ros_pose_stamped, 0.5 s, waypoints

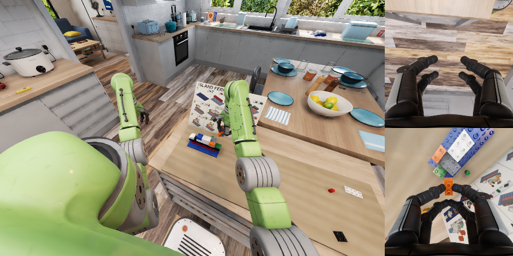R 576 91 145, 0 0 -100, 69 73 0, 9, tips 18 -12 145, 18 13 145, -18 4 146, -18 -5 146. L 405 529 146, 0 0 -100, -100 -4 0, 43, tips 18 30 146, 18 -29 146, -18 -30 146, -18 30 147. Base. Camera 104 39 678, 59 31 -75, 46 -89 0
right_pose: {position: {x: 0.5758, y: 0.0913, z: 0.1452}, orientation: {x: -0.369, y: -0.929, z: 0.000, w: 0.001}}
right_gripper: {position: 0.0089}
right_thumb: {thumb_x: 0.0185, thumb_y: -0.0123, thumb_z: 0.1452}
right_index: {index_x: 0.0184, index_y: 0.0126, index_z: 0.1453}
right_middle: {middle_x: -0.0184, middle_y: 0.0038, middle_z: 0.1462}
right_ring: {ring_x: -0.0184, ring_y: -0.0054, ring_z: 0.1459}
left_pose: {position: {x: 0.4054, y: 0.5294, z: 0.1458}, orientation: {x: 0.722, y: -0.692, z: 0.001, w: 0.001}}
left_gripper: {position: 0.0432}
left_thumb: {thumb_x: 0.0183, thumb_y: 0.0297, thumb_z: 0.1464}
left_index: {index_x: 0.0184, index_y: -0.0294, index_z: 0.1461}
left_middle: {middle_x: -0.0184, middle_y: -0.0295, middle_z: 0.1462}
left_ring: {ring_x: -0.0184, ring_y: 0.0297, ring_z: 0.1465}
base: {forward: 0.0000, left: 0.0000, turn_left: 0.000}

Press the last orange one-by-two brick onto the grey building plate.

right_pose: {position: {x: 0.5650, y: 0.1075, z: 0.1339}, orientation: {x: -0.626, y: -0.779, z: -0.001, w: -0.001}}
right_gripper: {position: 0.0000}
right_thumb: {thumb_x: 0.0185, thumb_y: 0.0123, thumb_z: 0.1314}
right_index: {index_x: 0.0184, index_y: -0.0224, index_z: 0.1243}
right_middle: {middle_x: -0.0184, middle_y: -0.0333, middle_z: 0.1187}
right_ring: {ring_x: -0.0184, ring_y: 0.0314, ring_z: 0.1191}
left_pose: {position: {x: 0.4054, y: 0.5286, z: 0.1459}, orientation: {x: 0.723, y: -0.691, z: -0.002, w: 0.000}}
left_gripper: {position: 0.0435}
left_thumb: {thumb_x: 0.0183, thumb_y: 0.0299, thumb_z: 0.1464}
left_index: {index_x: 0.0184, index_y: -0.0297, index_z: 0.1461}
left_middle: {middle_x: -0.0184, middle_y: -0.0288, middle_z: 0.1461}
left_ring: {ring_x: -0.0184, ring_y: 0.0302, ring_z: 0.1464}
base: {forward: 0.0001, left: 0.0000, turn_left: 0.000}
